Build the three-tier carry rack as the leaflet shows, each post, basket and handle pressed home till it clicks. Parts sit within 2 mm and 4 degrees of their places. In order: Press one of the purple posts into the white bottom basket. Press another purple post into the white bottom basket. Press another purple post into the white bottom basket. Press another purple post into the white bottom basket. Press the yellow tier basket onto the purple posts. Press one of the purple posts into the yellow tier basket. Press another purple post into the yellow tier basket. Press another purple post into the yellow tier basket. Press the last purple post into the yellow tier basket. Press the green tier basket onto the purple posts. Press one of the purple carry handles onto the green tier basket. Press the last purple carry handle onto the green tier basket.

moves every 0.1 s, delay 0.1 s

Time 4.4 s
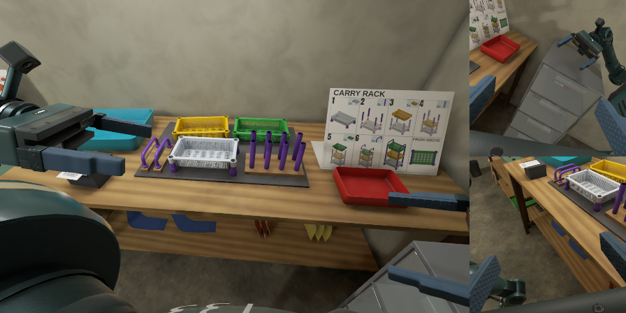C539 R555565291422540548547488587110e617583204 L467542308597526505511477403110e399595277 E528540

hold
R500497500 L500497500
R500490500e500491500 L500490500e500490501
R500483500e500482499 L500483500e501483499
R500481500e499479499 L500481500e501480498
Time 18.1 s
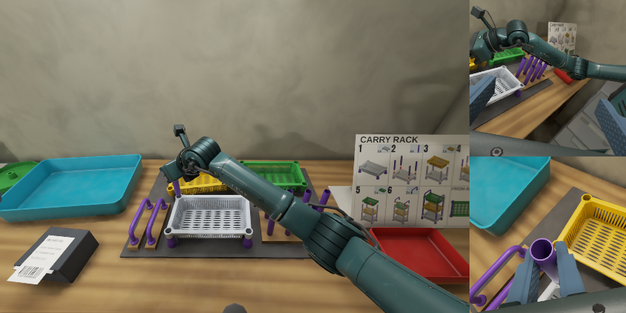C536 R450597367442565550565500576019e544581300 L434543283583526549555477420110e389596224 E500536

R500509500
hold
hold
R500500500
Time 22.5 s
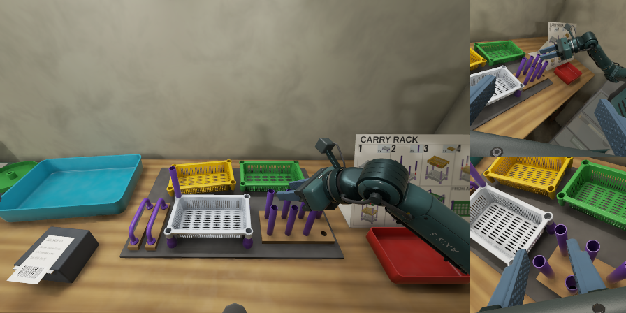C536 R534591341450566556574500567042e614584267 L434543283583526549555477420110e389596224 E500536

R549511486500502500500
R546515487500502500500e528463456
R533525491
R518534497500501499500
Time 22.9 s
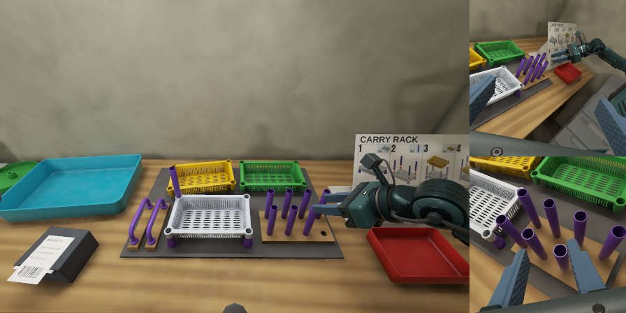C536 R555597335451566557576500565042e628569248 L434543283583526549555477419110e389596224 E500536

R505530502
R498520505
R497509504
hold
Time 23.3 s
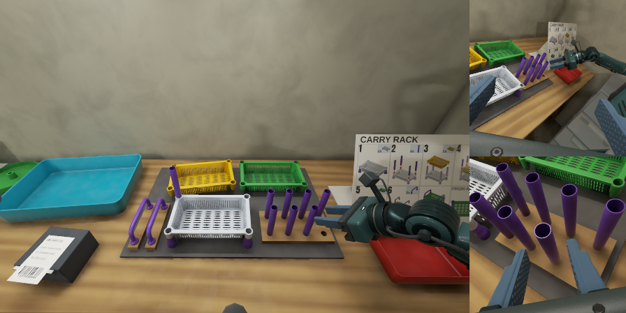C536 R557609336452566557577500564042e628571244 L434543283583526549555477420110e389596224 E500536

R500500500
hold
R499501501
R497504503
R495507506
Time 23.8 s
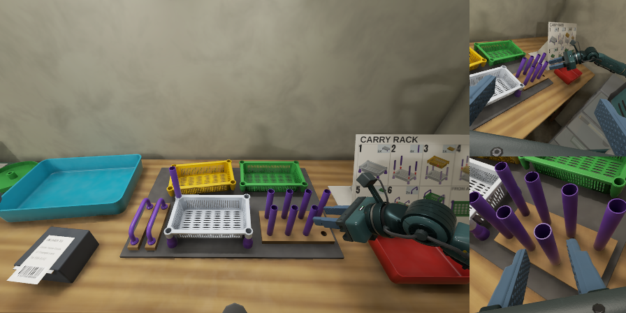C536 R556609337452566557577499564042e628572244 L434543283583526549555477420110e389596224 E500536

R493510510
R491513512
R492511510
R494507506
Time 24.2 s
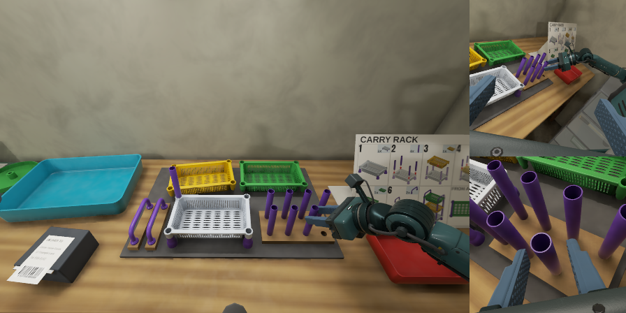C536 R553614341452567557577500564042e624579248 L434543283583526549555477420110e389596224 E500536

R497504503
hold
hold
R500500500500500500468
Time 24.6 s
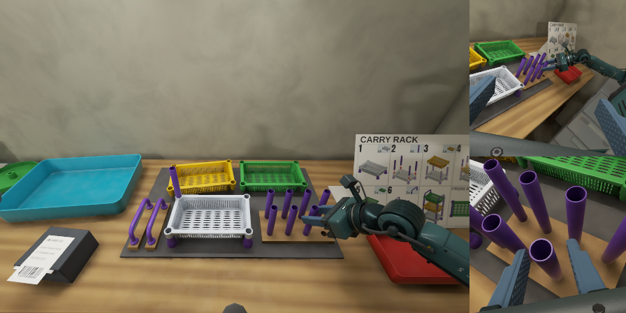C536 R552615342452566557577500564042e622582249 L434543283583526549555477420110e389596224 E500536

hold
hold
hold
hold
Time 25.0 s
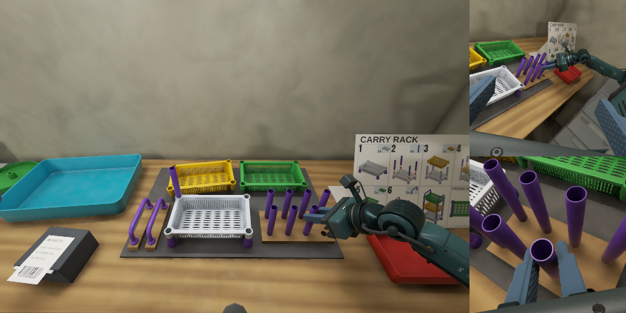C536 R552615342452566557577500564020e622582249 L434543283583526549555477420110e389596224 E500536

hold
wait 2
R500492500
R500482500
R500472500
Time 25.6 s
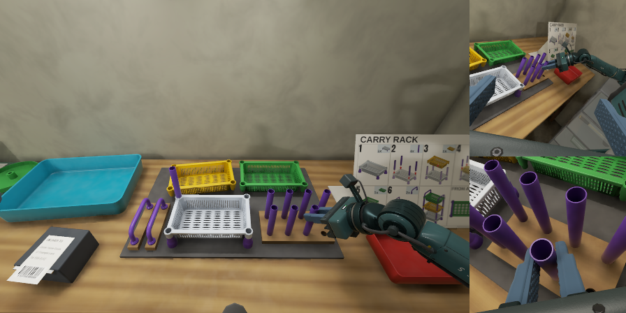C536 R552614342452566557577500564019e622581249 L434543283583526549555477420110e389596224 E500536

R500463500
R499456501
R496453503
R488455509
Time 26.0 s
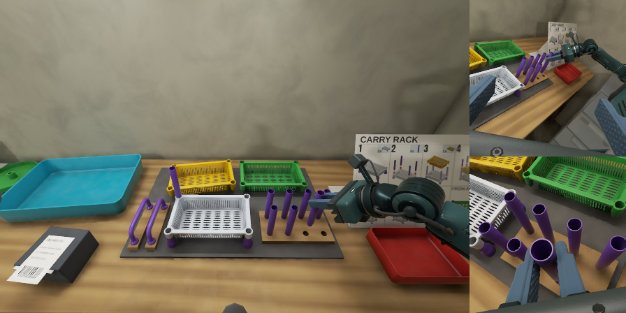C536 R552599342452567557577499564019e624577253 L434543283583526549555477420110e389596224 E500536

R480461514
R472471521
R465481525
R462491527500501500500
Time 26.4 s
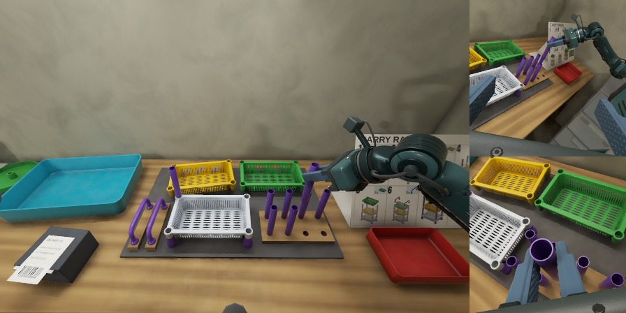C536 R545582347452567557576499564019e617578268 L434543283583526549555477420110e389596224 E500536

R461497528
R460500529500500500500
R460501529
R461504529
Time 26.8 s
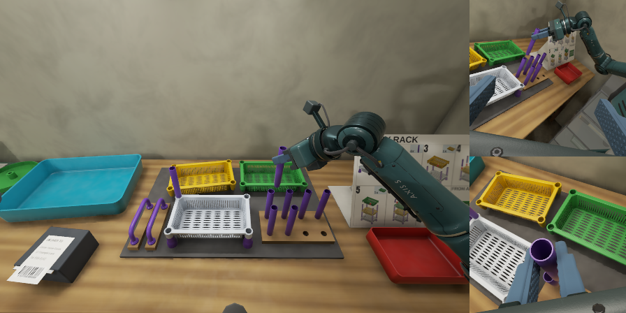C536 R526579361453567557577500564019e601580286 L434543283583526549555477420110e389596224 E500536

R463508527
R472517521
R482526514
R492526506
